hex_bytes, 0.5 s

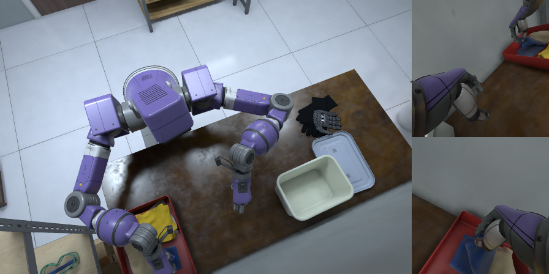R -136 1108 -92, 9 100 1, 33 -2 -95, 4, tips 16 39 123, 23 57 125, 6 59 125, -10 44 56. L 115 1057 138, 1 99 -10, -8 10 99, 44, tips 15 -17 124, 24 -76 125, 7 -76 125, -10 -40 66. Base. Camera 1200, 0 94 35, 100 0 0

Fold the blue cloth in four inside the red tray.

88E80D6C0800800800FFF8008008008008008008008008008008008008008008008008008008A7800800800800800800800800800800800800800800800
